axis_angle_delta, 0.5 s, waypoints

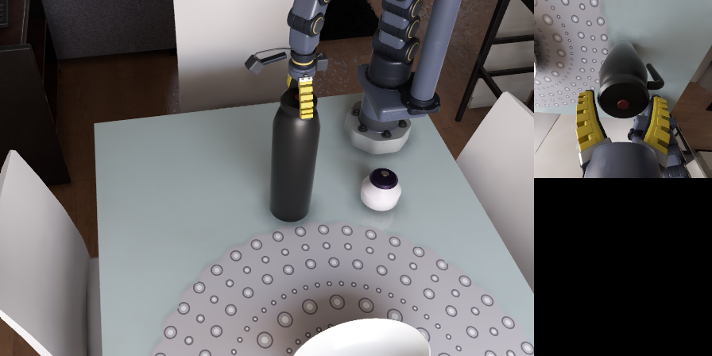R 281 206 322, -1 0 -100, 2 -100 0, 67. Camera 558 1080 1075, -17 -66 -73, -98 21 3

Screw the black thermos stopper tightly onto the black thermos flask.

position: 0.0 0.0 -1.7; gripper: 6.4
